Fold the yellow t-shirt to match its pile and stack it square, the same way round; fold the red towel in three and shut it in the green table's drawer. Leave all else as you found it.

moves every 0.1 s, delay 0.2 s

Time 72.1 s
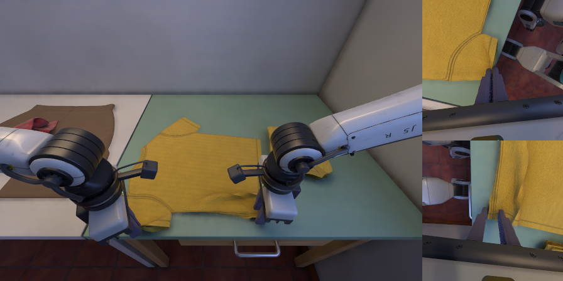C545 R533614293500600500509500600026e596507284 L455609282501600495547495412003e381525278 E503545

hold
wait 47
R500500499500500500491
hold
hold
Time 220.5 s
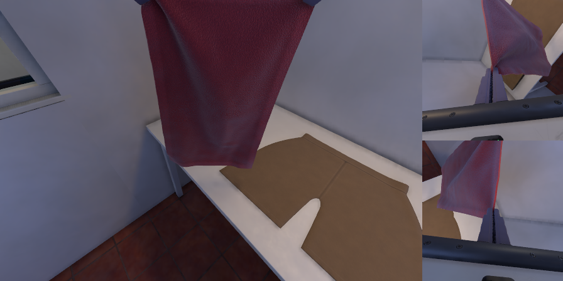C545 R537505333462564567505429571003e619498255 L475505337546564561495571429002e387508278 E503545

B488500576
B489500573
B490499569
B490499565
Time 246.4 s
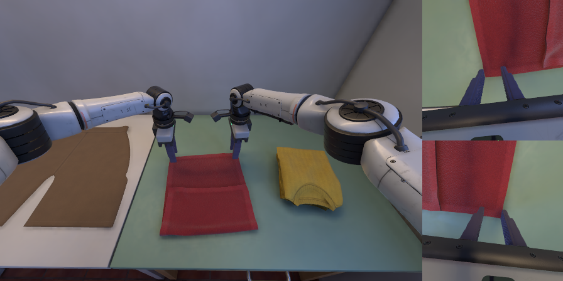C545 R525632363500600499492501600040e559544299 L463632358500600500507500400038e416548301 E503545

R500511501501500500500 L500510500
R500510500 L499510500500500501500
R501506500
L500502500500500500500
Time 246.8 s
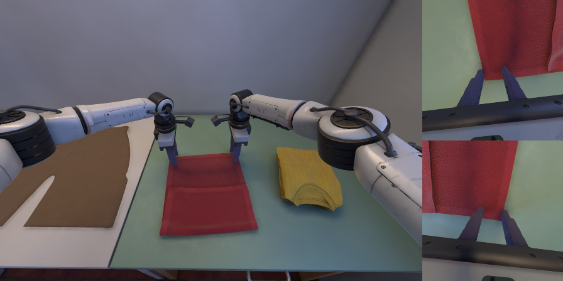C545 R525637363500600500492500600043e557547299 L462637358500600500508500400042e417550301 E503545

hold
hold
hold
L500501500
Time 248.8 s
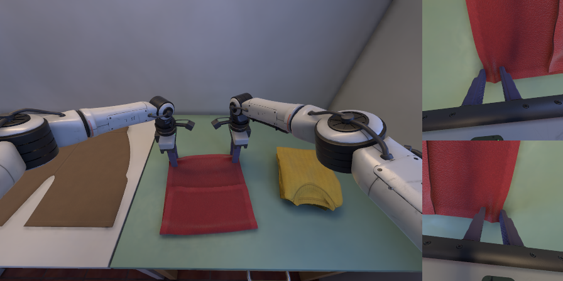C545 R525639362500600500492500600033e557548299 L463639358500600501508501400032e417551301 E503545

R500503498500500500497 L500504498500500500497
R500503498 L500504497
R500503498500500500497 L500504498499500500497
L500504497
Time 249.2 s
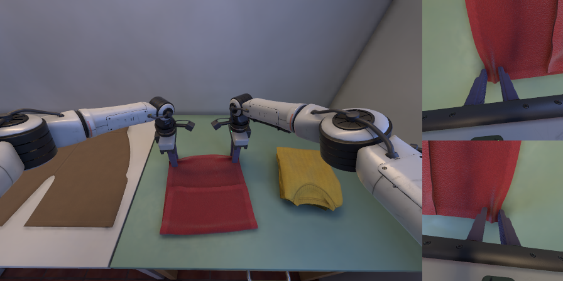C545 R525639362500600500492500600026e559547299 L463639357500600501508501400026e416551301 E503545

R500503498499500500497 L500504498500500500496
L500504498
R501503498500500500497 L499504498500500500497
hold
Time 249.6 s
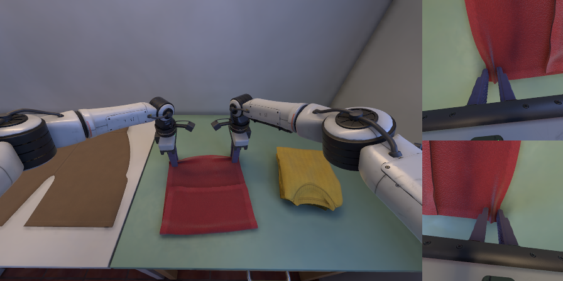C545 R525639361500600500492500600020e559547299 L463639356500600501508501400020e416551301 E503545

R501503498499500500497 L499505498499500500497
R501503497 L500505497
R500503498500500500496 L500505497500500501496
R500503498
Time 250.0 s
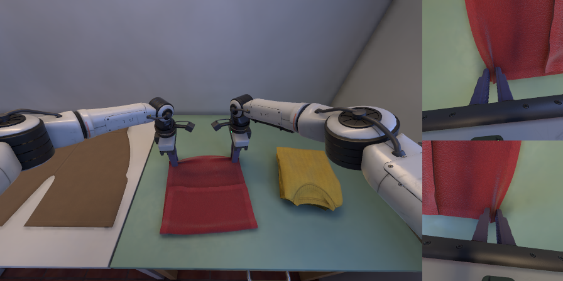C545 R525639361500600500492500600015e560547299 L463639356500600500508500400014e415551301 E503545

R501503498500500500494 L499505497499500500494
R501503496499500500494 L500505495499500500494
R501503495 L500505494
R501503496
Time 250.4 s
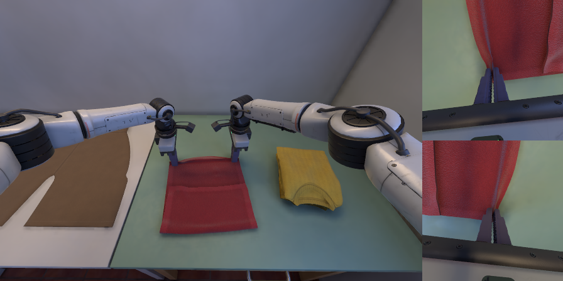C545 R525639360500600501492499600005e562546299 L463639355500600501508501400005e415551301 E503545

L499505496
R501504499500501500490 L499505497499500500490
hold
hold
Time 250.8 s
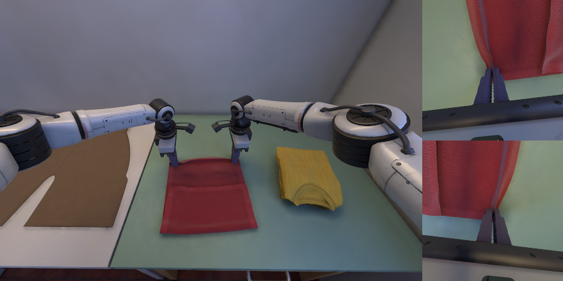C545 R525639359500600500492500600005e563546299 L463639354500600501508501400005e414551300 E503545

R501499497 L499500496500500500500
R501495496501500500500 L499496495
R501491495 L500492494501500500500
R501488494502500500500 L501489493502500500500
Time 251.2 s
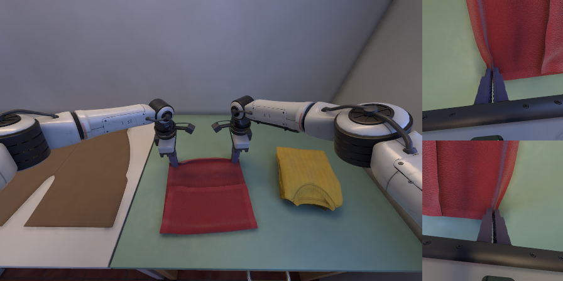C545 R525638358500600501492499600004e564545299 L463639353500600501508501400004e413551300 E503545

R501489492502500500500 L500489493502499500500
R501489492502500500500 L501489493502500500500
R501488491502500500500 L501488492502500501500
R501488490502500501500 L501488490502500501500
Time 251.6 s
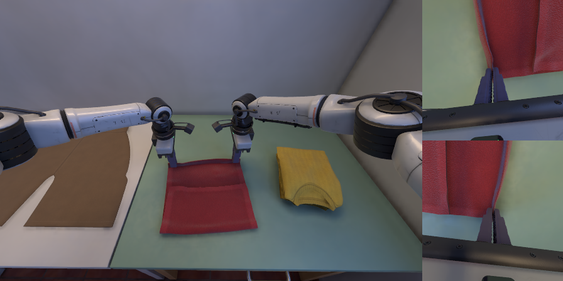C545 R526634355500600504492496600004e570539299 L463635350500600504508504400004e409548299 E503545

R501488489502500501500 L501488489503500500500
R501488487502500500500 L500488489503500500500
R501488487503500500500 L500489488503500500500
R501489487503500500500 L501489487503500500500
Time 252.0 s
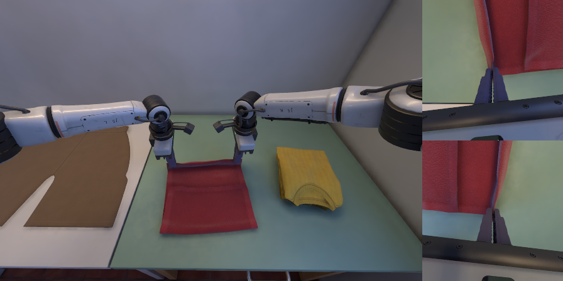C545 R526628350499600508492492599004e578532297 L464628345499600508508508401004e404544297 E503545

R501489485503500500500 L502488486503500500500
R502489485503500500500 L502489485503500501500
R502489484503500501500 L501490484502500501500
R501490483503500501500 L501490484502500500500
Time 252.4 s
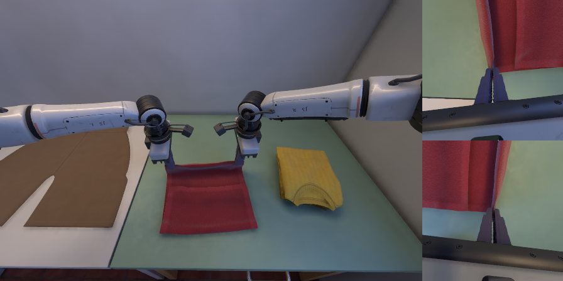C545 R526623345499599512492488599004e583527295 L464624340499599513508513401004e400542295 E503545

R501491482503500500500 L501490483503499500500
R501493482503500500500e508486494 L501492482504500500500
R502497481503500500500 L502496482503500500500
R502500481503500500500 L502501481503500501500
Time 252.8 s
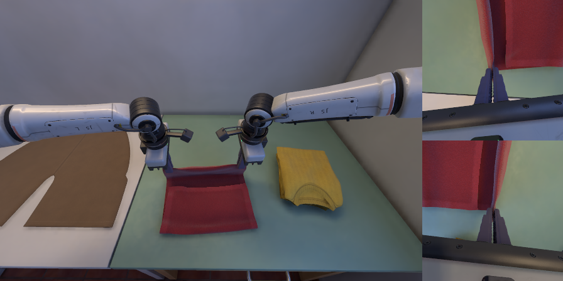C545 R527619337498598517492483598004e588521293 L464619333499599517508517402004e397540293 E503545

R502504481503500500500 L501505481503500501500
R501506482503500500500 L501506482503500500500
R501508482503500500500 L501508483503500500500
R502509483503500500500 L502509483503500500500
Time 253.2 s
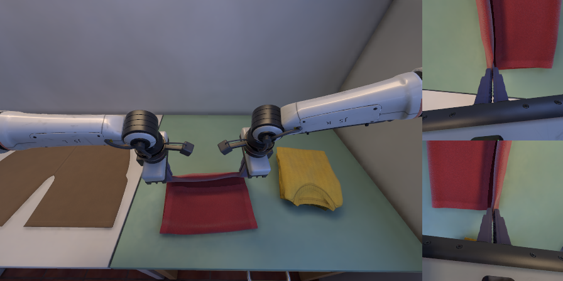C545 R528619327498597523492477597004e592518290 L465619324498597523508523403004e394541291 E503545

R502509484503500500500 L502509484503500500500e501503500
R502509484503500500500 L501510485503500501500
R501510485503500500500 L502510486503500501500
R501511486503500501500 L502510486503500500500
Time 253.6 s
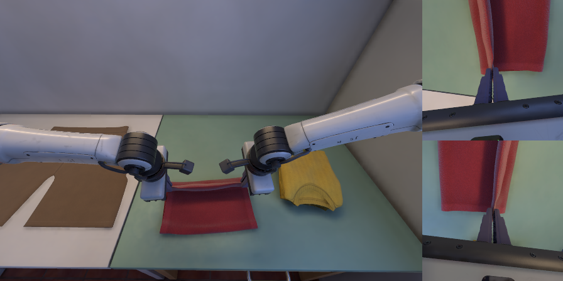C545 R528623320498596527492473596004e593519290 L466623316498596527508527404004e394543291 E503545

R501511488503499501500 L500510488503500500500
R501511488503499500500 L500511489503500500500
R501511489502500500500 L501511490503500500500
R501510491502500500500 L501511491
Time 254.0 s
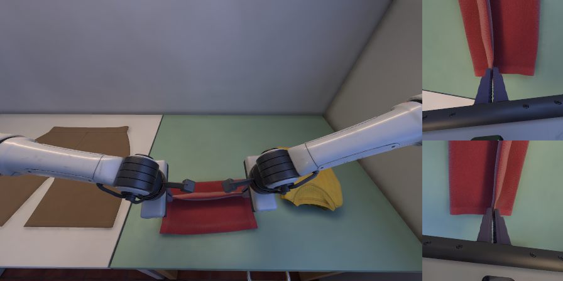C545 R529628314497595532492468595004e594523291 L466628310497595531508531405004e395547291 E503545

R501510492502500500500 L501510492502500500500
R500510493503500500500 L500510493503500501500
R500510494e501516501 L500510495
R500509496502500500500e504518500 L501509496502500500500
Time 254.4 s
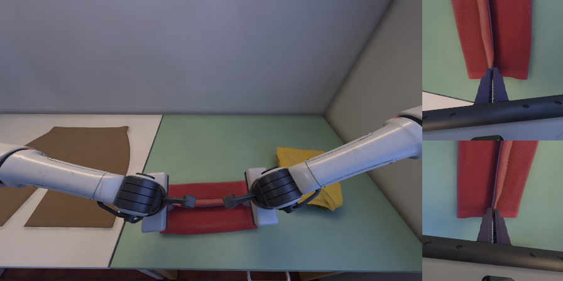C545 R529632310497594534492465593004e593528292 L467633306497594535508535406004e396551291 E503545

R500506498 L501506498
L500502499
hold
hold
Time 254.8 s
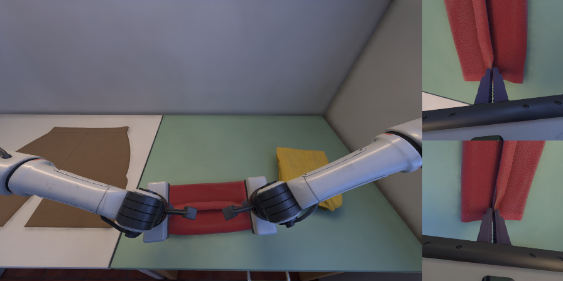C545 R529636309497593537492463593004e594533292 L467636305497593537507537407004e397554291 E503545

R500496500498500500500 L500496501498500500500
R500492500497500500500 L500492501497500500500
R500491501496500500500 L500490502496500500500
R500490501496500500500 L500490502496500500500
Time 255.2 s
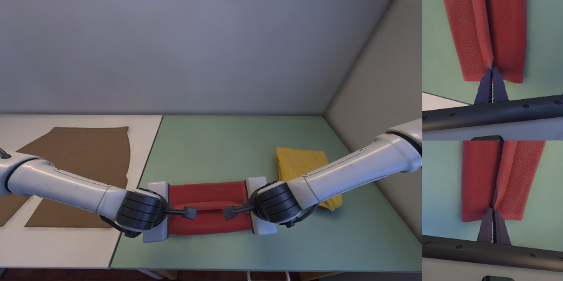C545 R529635308497593536492464593004e594532291 L467636305497593536507536407004e397553291 E503545

R500492500495500499500 L500491501495500499500
R500494500494500499500 L499493499494500499500
R500496497493500499500 L500496496494500500500
R501497493493500500500 L501498492493500500500
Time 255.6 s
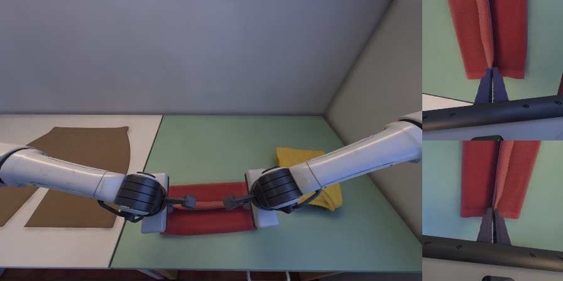C545 R529631309498596528492472596004e595527291 L467631306498596528508528404004e395548291 E503545

R501499492493500500500 L501499492492500499500
R500500492492500499500 L501500493492500499500
R500503494492500499500 L500503494493500499500
R500506496493500499500 L501505495493500499500
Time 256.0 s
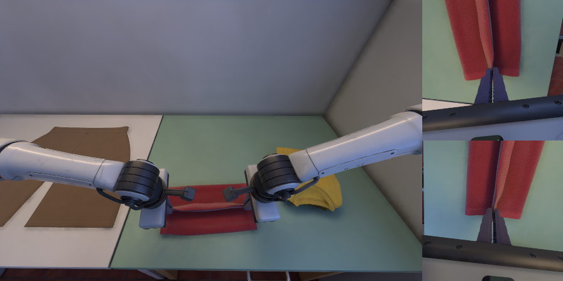C545 R530630306498598518492482598004e595526290 L467630303499598518508518402004e394548291 E503545

R500508496494500500500 L501507497493500500500
R500508498495500500500 L500509498494500500500
R500509499495500500500 L500509498495500499500
R500508499495500500516 L500508499496500499516
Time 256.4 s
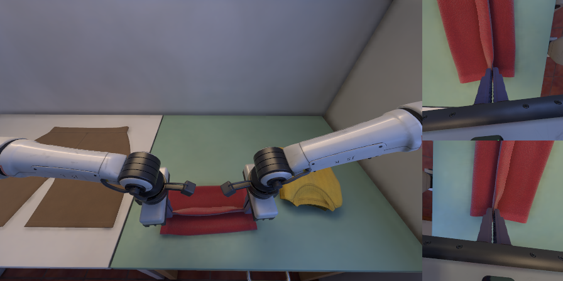C545 R530632304499600509492491599004e595527291 L467632301499600509508509401004e395548291 E503545

R500505500496500499500 L500506499496500500500
R500503500496500499532 L500503500496500500532
hold
R500501500
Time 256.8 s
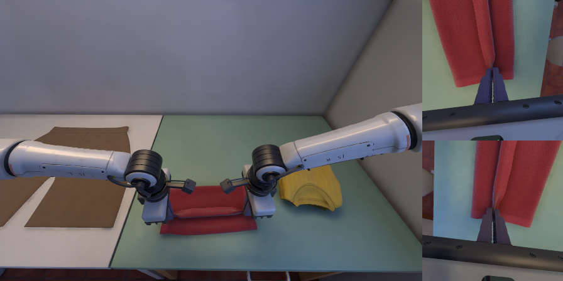C545 R530635304500600502492498600004e594530292 L467636300500600502508502400004e395550290 E503545

hold
hold
R500500500 L500500500
hold
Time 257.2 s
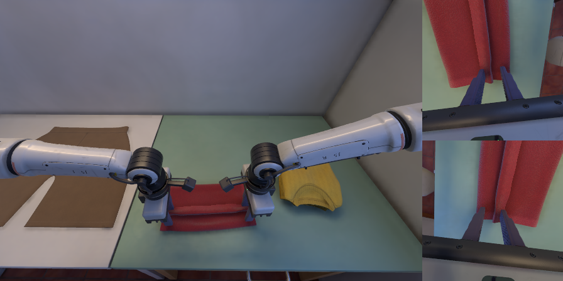C545 R530636304500600500492500600036e593530292 L467636300500600500508500400036e395550290 E503545

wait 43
R500500500500500500506 L500500500500500500506
hold
hold
hold
hold
hold
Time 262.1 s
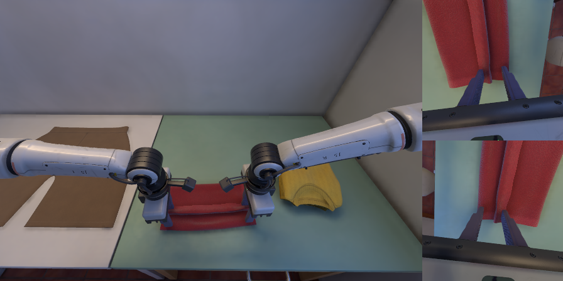C545 R530636304500600500492500600042e593530292 L467636300500600500508500400042e395550290 E503545

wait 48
R500499501500500500518 L500498501500500500518
R500497502500500500536 L499497501499500500536
R500497504498501500500 L499498502498500500500
R500499506496501500540 L500499504497499500527
R500501504496500500540 L500500503497500500500
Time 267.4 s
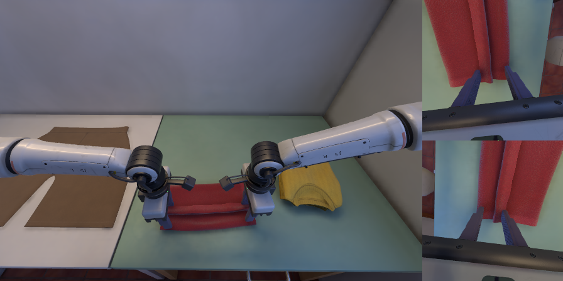C545 R530635304500600499492501600042e593530292 L467635301500600499508499400067e395549290 E503545

R500501501498499500540e497499501 L500501501497500500500
R499501500499500500532 Le501497502
hold
hold
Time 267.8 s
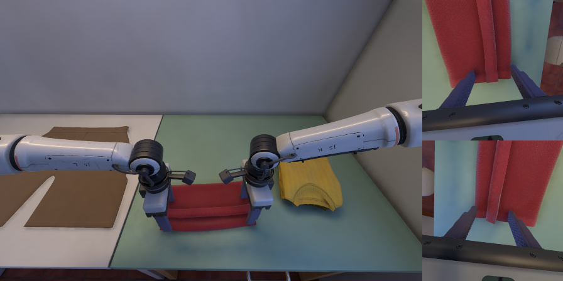C545 R529634306500600495492505600082e592529292 L467634302500600495508495401083e396548291 E503545

hold
hold
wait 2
R501496498 L500497498500500500503
R501493497501499500500 L500493497
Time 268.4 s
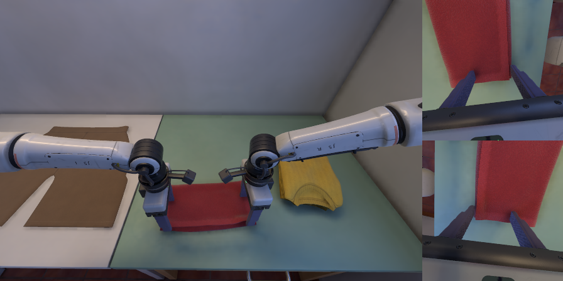C545 R529634306500600494493506600084e592529292 L467634302500600495508495400083e396548291 E503545

R500490497 L500490497501500500500
R500488498 L500489497
R500487498501500499500 L500487498501500500500
R500485499502500500488 L500485500501500500490
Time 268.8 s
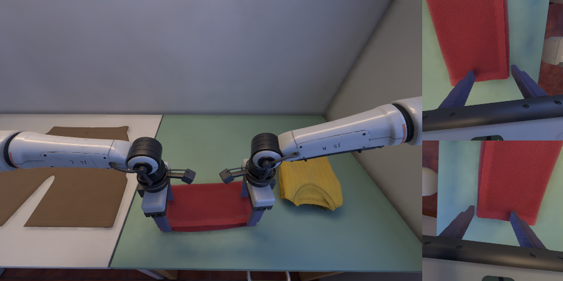C545 R530632305500600495492505600084e593528292 L467632301500600495508495400086e395547291 E503545

R501483502504501500500 L499484503503500500500
R505483505507502500470 L498483506505500500479
R509483510510503500500 L497482514506500500500
R513482516511503501483 L496482522506500501491
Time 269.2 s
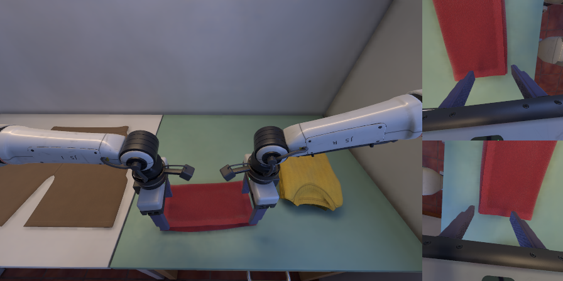C545 R530625304500600499493501600078e595523290 L467625301500600498508498400081e394544291 E503545

R516483520510503501500e515486487 L494483526506500501500
R517484522509503500490 L494485528506500501493
R515486521508503500500 L494486528505500501500
R513489517506502500500 L495488524504501500500
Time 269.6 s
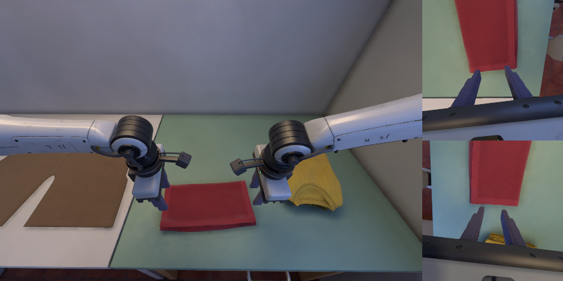C545 R535617311500599515497485599040e601517285 L465617309500600507508507401056e392539290 E503545

R508493510504501500500 L497493514503500500500
hold
R500500501
hold
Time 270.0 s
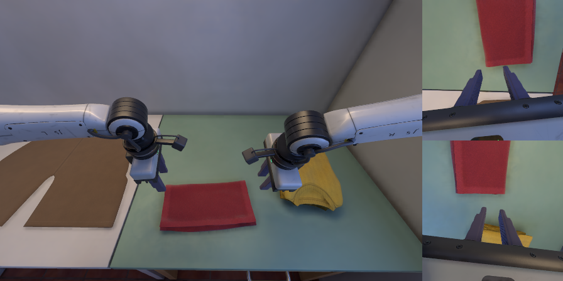C545 R541612318500597524500476597030e606515281 L463612319499599513508513401049e392537289 E503545

B499500500
B494500500
B483500500
B471500500
